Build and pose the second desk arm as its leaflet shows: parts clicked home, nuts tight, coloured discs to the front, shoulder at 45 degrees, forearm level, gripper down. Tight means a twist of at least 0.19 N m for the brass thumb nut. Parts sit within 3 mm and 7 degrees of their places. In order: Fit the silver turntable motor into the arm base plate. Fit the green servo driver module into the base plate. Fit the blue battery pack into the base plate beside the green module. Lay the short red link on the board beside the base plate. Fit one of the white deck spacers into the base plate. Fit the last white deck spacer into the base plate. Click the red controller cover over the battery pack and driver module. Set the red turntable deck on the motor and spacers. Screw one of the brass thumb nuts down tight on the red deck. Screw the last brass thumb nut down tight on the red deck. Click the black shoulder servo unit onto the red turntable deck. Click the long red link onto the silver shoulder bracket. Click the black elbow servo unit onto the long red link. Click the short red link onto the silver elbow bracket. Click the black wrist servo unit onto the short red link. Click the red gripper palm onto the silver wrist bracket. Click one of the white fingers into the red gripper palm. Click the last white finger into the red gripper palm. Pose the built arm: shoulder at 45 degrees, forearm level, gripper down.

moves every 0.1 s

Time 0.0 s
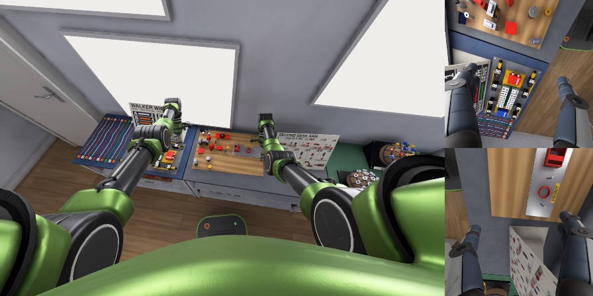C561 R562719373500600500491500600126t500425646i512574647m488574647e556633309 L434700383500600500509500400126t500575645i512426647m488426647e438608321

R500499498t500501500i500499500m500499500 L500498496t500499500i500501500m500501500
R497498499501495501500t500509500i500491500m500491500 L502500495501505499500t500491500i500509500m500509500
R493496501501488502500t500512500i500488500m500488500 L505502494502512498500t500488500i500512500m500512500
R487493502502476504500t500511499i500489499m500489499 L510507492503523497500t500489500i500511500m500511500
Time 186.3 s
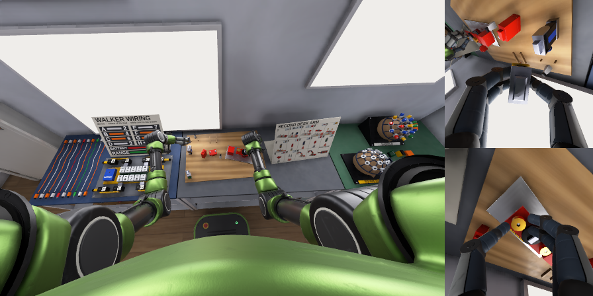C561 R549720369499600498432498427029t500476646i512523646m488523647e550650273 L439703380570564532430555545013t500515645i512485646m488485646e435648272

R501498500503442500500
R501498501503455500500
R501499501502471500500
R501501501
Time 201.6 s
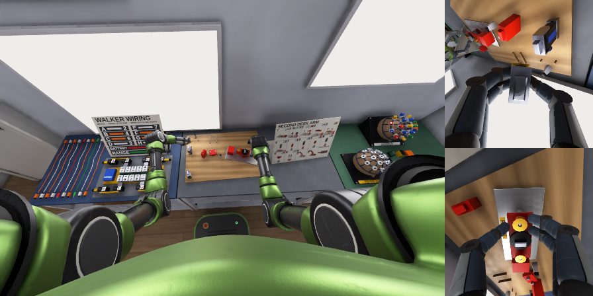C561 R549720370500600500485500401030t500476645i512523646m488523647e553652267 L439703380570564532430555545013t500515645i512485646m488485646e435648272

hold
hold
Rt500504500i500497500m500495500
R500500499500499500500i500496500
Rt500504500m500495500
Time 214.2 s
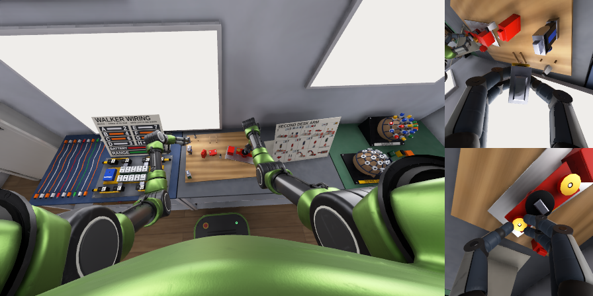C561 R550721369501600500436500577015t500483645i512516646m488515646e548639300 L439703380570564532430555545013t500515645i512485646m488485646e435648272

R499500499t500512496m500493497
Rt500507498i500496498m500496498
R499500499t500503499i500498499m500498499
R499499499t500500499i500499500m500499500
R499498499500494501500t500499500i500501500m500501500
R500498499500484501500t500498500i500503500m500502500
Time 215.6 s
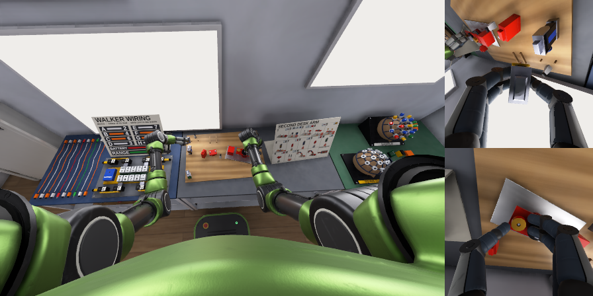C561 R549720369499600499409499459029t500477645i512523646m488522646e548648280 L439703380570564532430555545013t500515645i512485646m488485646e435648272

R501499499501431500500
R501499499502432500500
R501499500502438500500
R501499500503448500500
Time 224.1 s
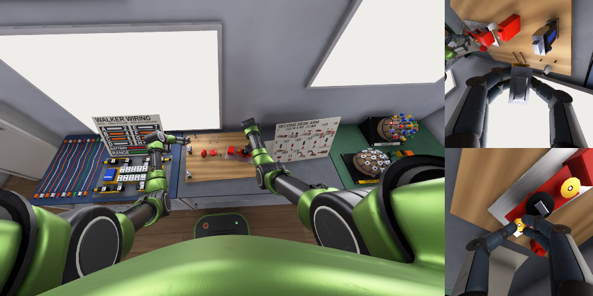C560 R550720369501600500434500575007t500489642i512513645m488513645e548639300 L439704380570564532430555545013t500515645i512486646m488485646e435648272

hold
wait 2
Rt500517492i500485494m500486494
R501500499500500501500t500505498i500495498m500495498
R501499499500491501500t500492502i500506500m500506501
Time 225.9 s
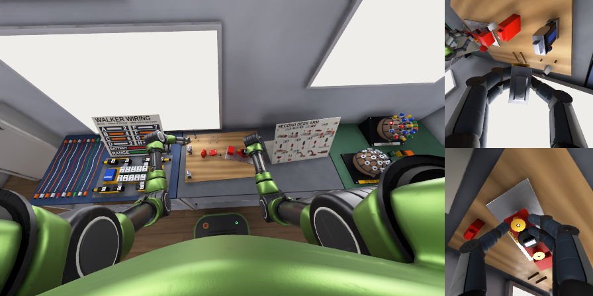C561 R549721369500600498446498416031t500476645i512523646m488523647e551651270 L439703380570564532430555545013t500515645i512486646m488485646e435648272

R501498501503454500500
R501500501502471501500
R501501501
hold
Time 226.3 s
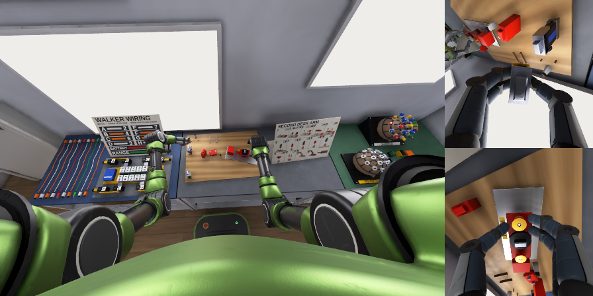C560 R549720370500600500484500401031t500476645i512523646m488523647e553652267 L439703380570564532430555545013t500515645i512486646m488485646e435648272

hold
hold
hold
Rt500504500i500496500m500495500
Rt500505500i500495500m500494500
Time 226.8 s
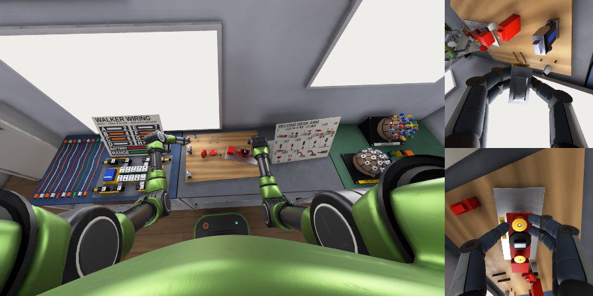C560 R549721370499600500485500401029t500476645i512523646m488522647e553652267 L439703380570564532430555545013t500515645i512486646m488485646e435648272

Rt500505500m500494500
Rt500505500i500495500m500494500
Rt500505500i500495500m500494500
R500500499500501500500t500501500i500495500m500497499
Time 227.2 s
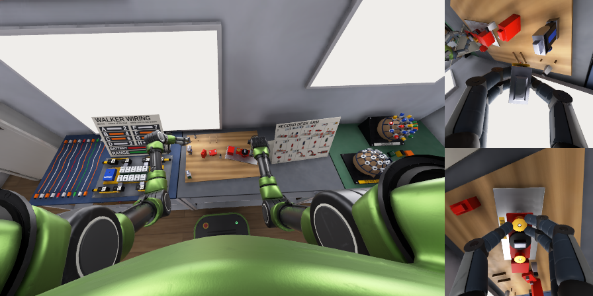C561 R549721370499600500485500401018t500482646i512517647m488516647e553652267 L439703380570564532430555545013t500515645i512486646m488485646e435648272

R500500499500510500500t500505498i500497499m500495498
R500500499500522500500t500515494i500490496m500487495
R500500499500539500500t500524489i500483493m500481492
R500500499500553500500t500520490i500486494m500483493
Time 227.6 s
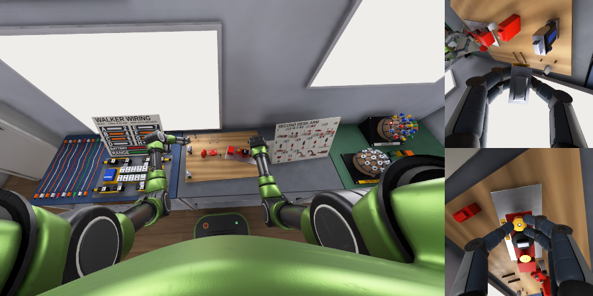C560 R549720370499600500466499406011t500486644i512514646m488513646e552652268 L439703380570564532430555545013t500515645i512486646m488485646e435648272

R501501499500563499500t500515494i500489496m500487495
R502502499500568499500m500488495
R502502499500569499500t500513494i500490496
R501503499500570499500t500513494i500489495m500487494
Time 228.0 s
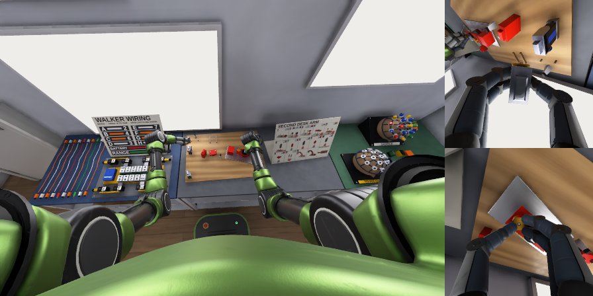C560 R549720370499600500413499450007t500489643i512513645m488512646e549649277 L439703381570564532430555545013t500515645i512486646m488485646e435648273

R501503499499570499500t500514494i500488495
R501503499499570500500t500515493m500486494
R500503499499570500500
R500503500499569500500t500516492i500487494m500483492
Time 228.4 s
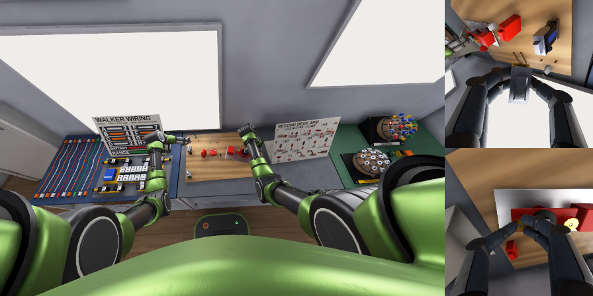C560 R549720370499600501403499523007t500489643i512511645m488514646e547645291 L439703381570564532430555545013t500515645i512486646m488485646e435648273

R500502502499560500500
R502502502499548500500t500518491i500490494m500481492
R503503501499531500500
R503503500499517500500t500520490i500494497m500479492
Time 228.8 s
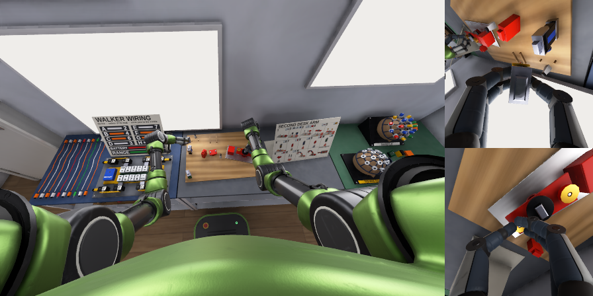C560 R550720370500600501430500572002t500489643i512500640m488515646e548640300 L439704381570564532430555545013t500515645i512486646m488485646e436648273

hold
R501502500t500519490m500478491
hold
hold
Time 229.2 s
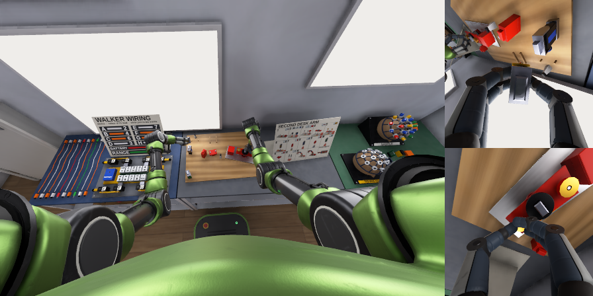C560 R550720369500600500435500576001t500490642i512499640m488515646e548639301 L439703381570564532430555545013t500515645i512486646m488485646e435648272

Rt500516492i500501501m500480492
R500501500500498501500t500505498i500510504m500491497
R501501500500488501500t500491502i500520506m500503500
R501500500500474500500t500486503i500521505m500508500
R501501500500455500500t500485503i500518504m500510501
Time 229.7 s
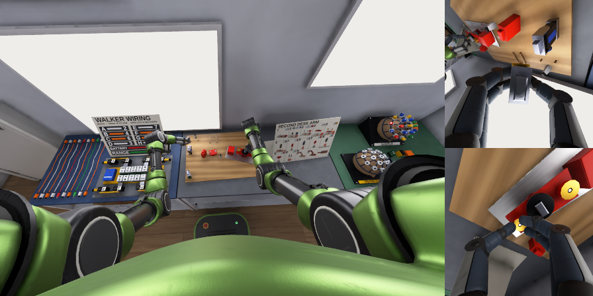C561 R550720369500600500427500569013t500483644i512510643m488517646e548640299 L439703380570564532430555545013t500515645i512486646m488485646e435648272

R500501499500439500500t500491502i500517505m500507501
R499501499500428500500t500498501i500517505m500502501
R499501498500423499500
R500499499501421499500t500501500i500501500m500499500
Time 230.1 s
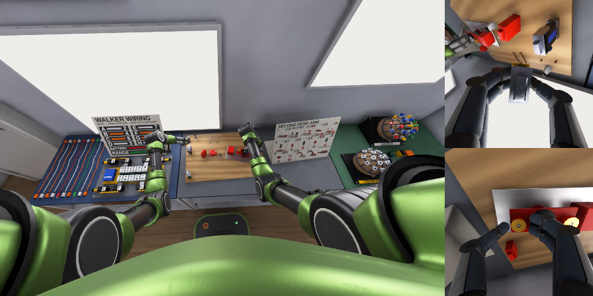C561 R549721370499600500400499504033t500475646i512527648m488524647e547646287 L439703380570564532430555545013t500515645i512486646m488485646e435648272

R501498498501423499500i500496499
R501498499501433499500
R502498499502447499500
R501499500502466499500
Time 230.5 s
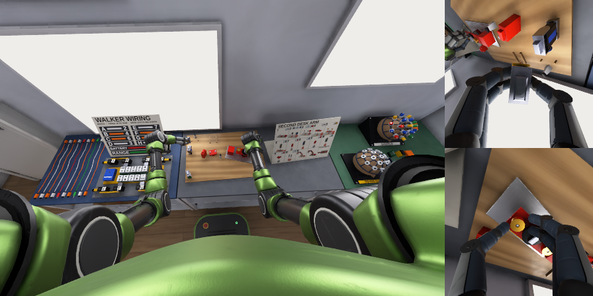C560 R549720370499600499425499434031t500476646i512524647m488523647e550650274 L439703380570564532430555545013t500515645i512486646m488485646e435648272

R501501500
R500501500501493500500
hold
hold
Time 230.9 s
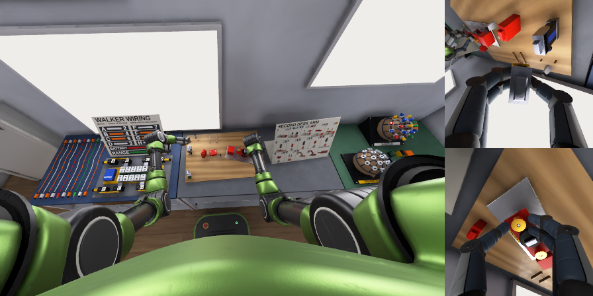C561 R549721370500600500436500423030t500476646i512524647m488523647e551651272 L439703380570564532430555545013t500515645i512486646m488485646e435648272

hold
R501500500500499500500t500505500i500496500m500495500
R501500501500498500500t500506500i500495500m500494500
Rt500506500i500495500m500494500
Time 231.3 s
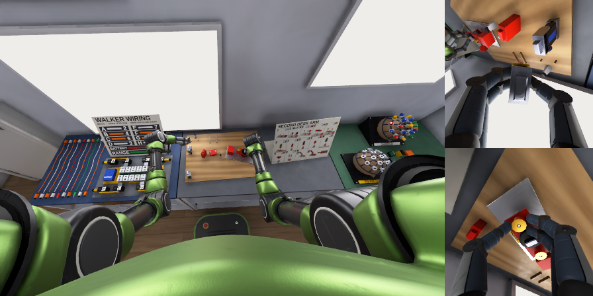C561 R550721370500600500437500422022t500480646i512520647m488519647e551651272 L439703380570564532430555545013t500515645i512486646m488485646e435648272

Rt500506500i500495500m500494500
Rt500501500i500495500m500494500
R500499499501502500500i500495500m500499499
R500499499501512500500t500507498i500496499m500495498
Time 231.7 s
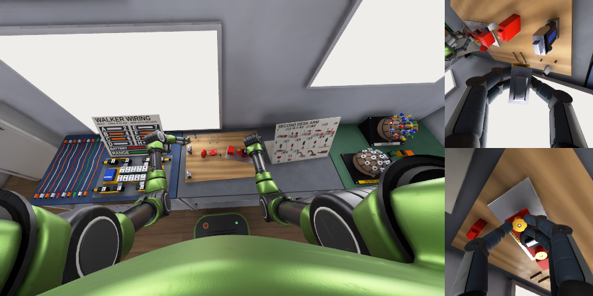C560 R550721370500600500436500423018t500481646i512516647m488516647e551651272 L439703380570564532430555545013t500515645i512486646m488485646e435648272

R501500499500525500500t500518493i500490496m500488495
R501500499500544500500t500526487i500483492m500481492
R500500498500561500500t500522489i500486493m500483493
R500500498500572500500t500523488i500484493m500481492
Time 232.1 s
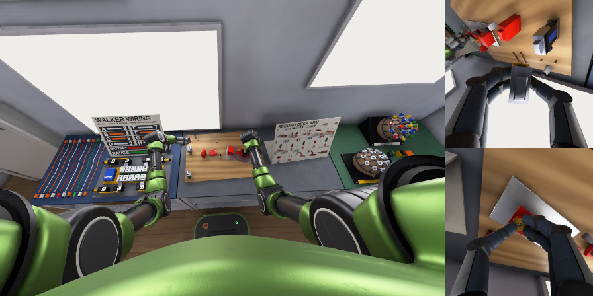C560 R550720371499600501408499462007t500489643i512513645m488513646e549649278 L439703381570564532430555545013t500515645i512486646m488485646e435648272

R500502499499577500500t500516493i500488495m500485494
R500503499499579500500t500517492i500487495m500485494
R500503499499577500500m500484493
R500503501499568499500t500518491i500487494m500482492
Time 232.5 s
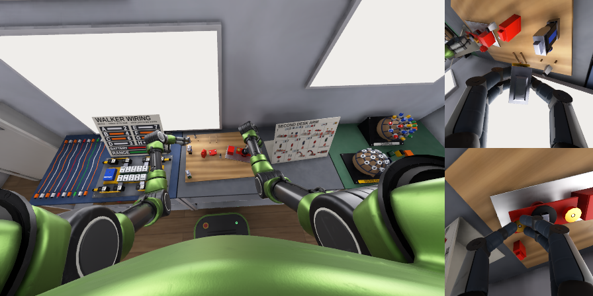C560 R549720370499600501410499543006t500489643i512508645m488515646e547644293 L439703381570564532430555545013t500515645i512486646m488485646e435648273

R501503502499554499500t500519491m500481492
R503503502499535500500
R503503501499519500500t500520489i500492495m500480492
hold
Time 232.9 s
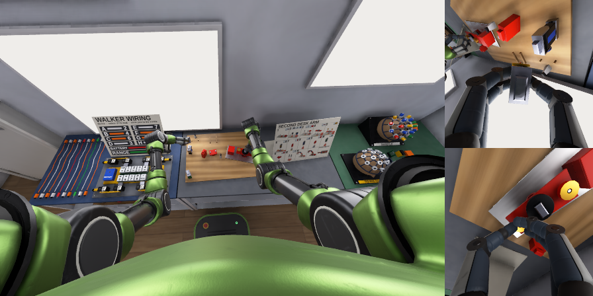C560 R550720370500600500432500574001t500489643i512500640m488516646e548639300 L439704381570564532430555545013t500515645i512486646m488485646e435648273

Rt500521489m500478491
hold
hold
R502501501t500517491i500501501m500480492
R502500501t500506497i500510504m500490496
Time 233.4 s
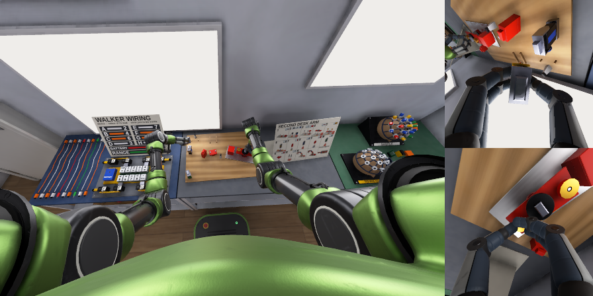C560 R550720370500600500434500575001t500490643i512499640m488516646e548639301 L439703381570564532430555545013t500515645i512486646m488485646e435648273

Rt500492502i500520507m500503500
Rt500486503i500521506m500507501
R501500500t500485503i500517504m500509501
R500500499500498500500t500491502i500517504m500506501
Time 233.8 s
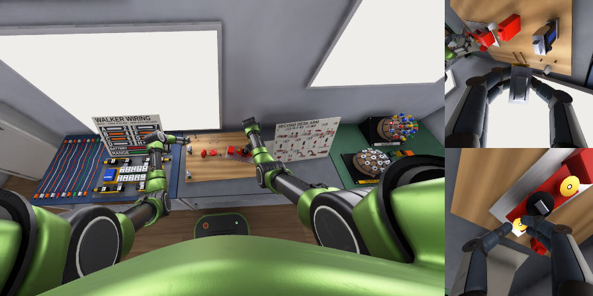C561 R550720370500600500434500575021t500478645i512512643m488521647e548639301 L439703380570564532430555545013t500515645i512486646m488485646e435648272

R500500499500488500500t500497500i500517504
R500501500500475500500i500517504
R500501500501457500500t500501500i500507502
R500500499501441500500i500498500 Lt500471484i500527486m500525488
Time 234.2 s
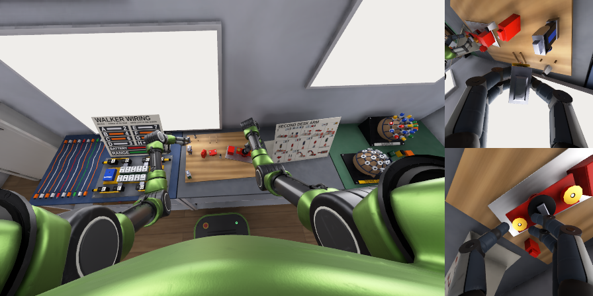C561 R550720370500600500419500558033t500475645i512529647m488523647e547641297 L439704380570564532430555545013t500515645i512486646m488485646e435648272

R500499498500431500500i500495499
R501498498500425499500i500495499
R502498499500424499500
R501499499501423499500
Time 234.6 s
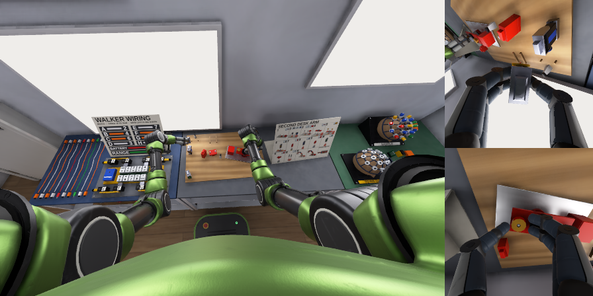C560 R550720370499600499401499483030t500476646i512523647m488523647e548647284 L439703380570564532430555545013t500515645i512486646m488485646e435648272

R501499499501423499500
R501499499502425499500
R501498500503436500500
R501498501503449500500
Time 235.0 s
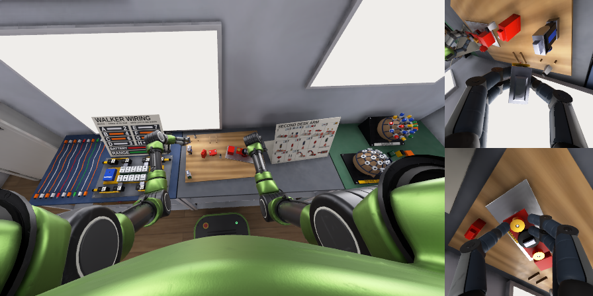C561 R549720370500600498446498416030t500476646i512523647m488523647e551651271 L439703380570564532430555545013t500515645i512486646m488485646e435648272

R501499501503468500500
R501501500502483500500
hold
hold
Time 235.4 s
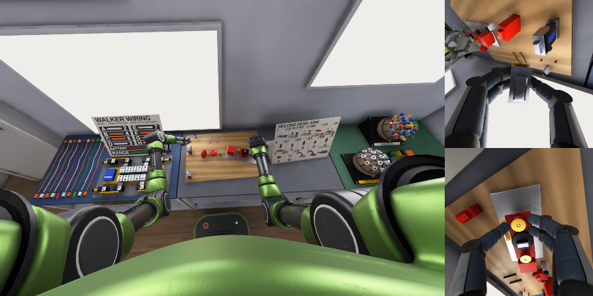C561 R550720370500600500471500404030t500476646i512523647m488523647e552652268 L439703380570564532430555545013t500515645i512486646m488485646e435648272

hold
hold
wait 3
R500500501500501500500t500505500i500495500m500494500
R499501502
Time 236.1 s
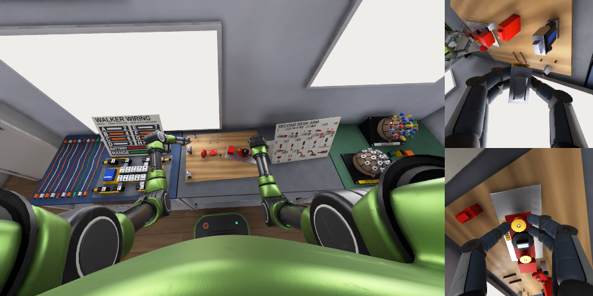C561 R550721370500600500471500404025t500479646i512521647m488521647e552652268 L439703380570564532430555545013t500515645i512486646m488485646e435648272

R499500501499501500500t500505500i500495500m500494500
R500500500t500505500i500495500m500494500
Rt500500499i500495500m500494500
Ri500498500m500499499
Rt500511496i500493497m500491496
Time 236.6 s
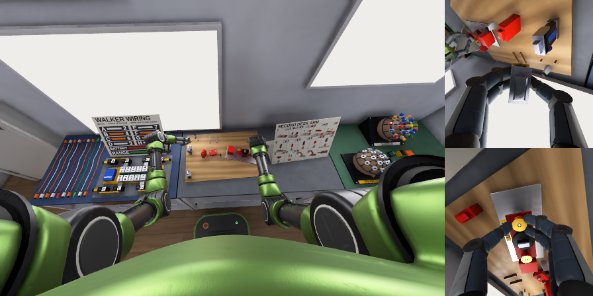C560 R549721371500600499470499405019t500480645i512516647m488516648e552651269 L439703380570564532430555545013t500515645i512486646m488485646e435648272

Rt500522491i500486494m500484493
Rt500528486i500481491m500479490
R500500499500502500500t500526487i500481491m500478490
R500501499500510500500t500516492i500484493m500483493
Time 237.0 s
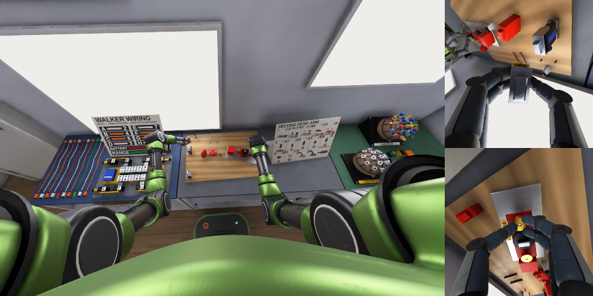C560 R550720371500600500470500405007t500489642i512513645m488513646e552651269 L439703380570564532430555545013t500515645i512486646m488485646e435648272

R500501499500521500500t500518491i500484493m500482492
R501502499500536500500i500483493
R500502498500549500500
R500502498500558500500
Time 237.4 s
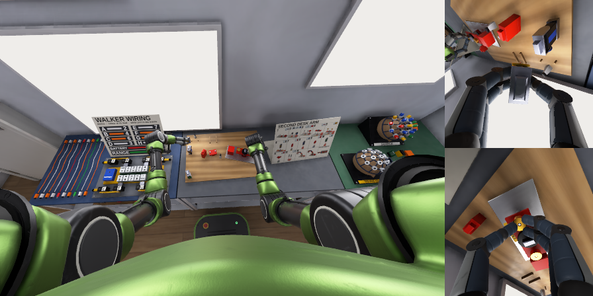C560 R550720371500600499442499419007t500489642i512513645m488513646e551651273 L439703381570564532430555545013t500515645i512486646m488485646e435648272

R500502499500562500500
R499503499500564500500
R498503500500563499500
R498502502500555499500
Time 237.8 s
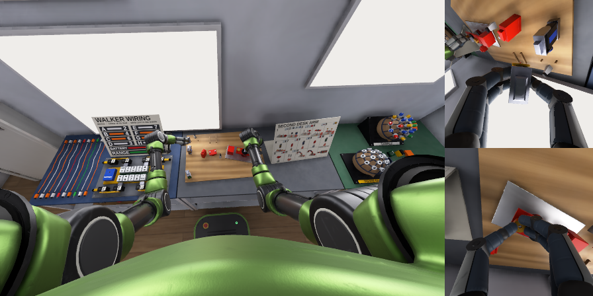C560 R550720371499600499404499473005t500489642i512507644m488515645e548648283 L438703381570564532430555545013t500515645i512486646m488485646e435648273

R499503503500544499500
R500503503500529499500t500520490m500480492
R500503501
Rt500519490i500499499
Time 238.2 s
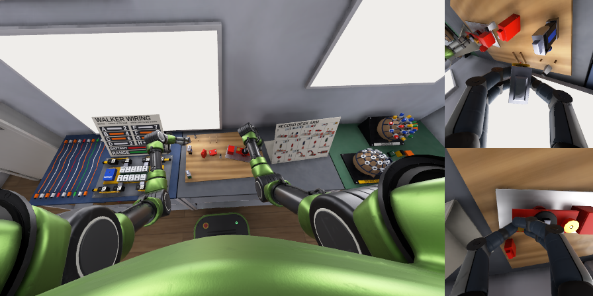C560 R550720371500600500401500511000t500490642i512499640m488516646e547645290 L439704381570564532430555545013t500515645i512486646m488485646e435648273

hold
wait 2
R499501500t500518491
R499499500t500511495i500505502m500486495
Rt500496501i500517506m500499499
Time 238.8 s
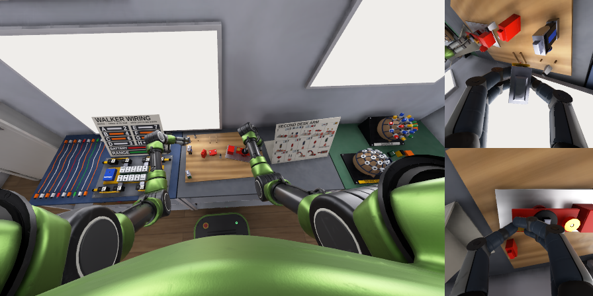C560 R550720371500600500401500513001t500490642i512500640m488515646e547645290 L439703381570564532430555545013t500515645i512486646m488485646e435648272

Rt500485503i500524507m500508501
Rt500483503i500520505m500511501
Rt500487502i500519503
Rt500495501i500518504m500505501
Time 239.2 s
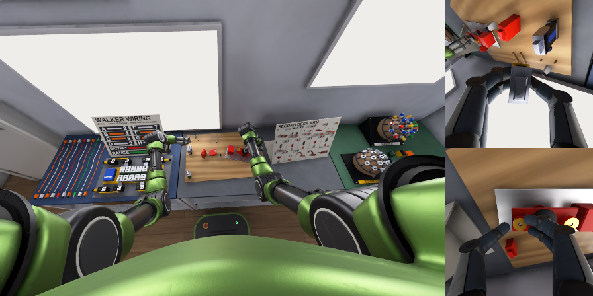C561 R550720371500600500401500513031t500475645i512520646m488524646e547645290 L439703380570564532430555545013t500515645i512486646m488485646e435648272

Ri500507501m500501500
Ri500499500
hold
hold
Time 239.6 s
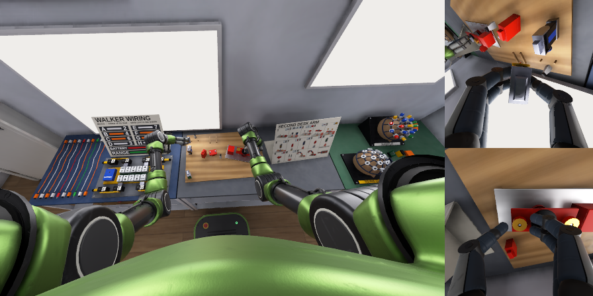C561 R550720370500600500401500513035t500473646i512526647m488525647e547645290 L439703380570564532430555545013t500515645i512486646m488485646e435648272

hold
R500499499
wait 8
R501496499
R501490499
R497486502504507502500
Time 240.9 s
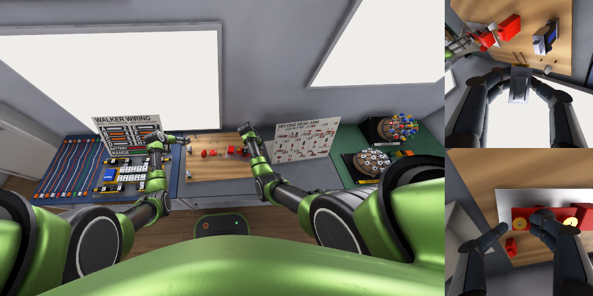C561 R550718371500600500401500513035t500473646i512525647m488525646e547645289 L439703380570564532430555545013t500515645i512486646m488485646e435648272

R490485507511518505500
R480488515519530509500
R470491522524538512500
R461493526526543515500
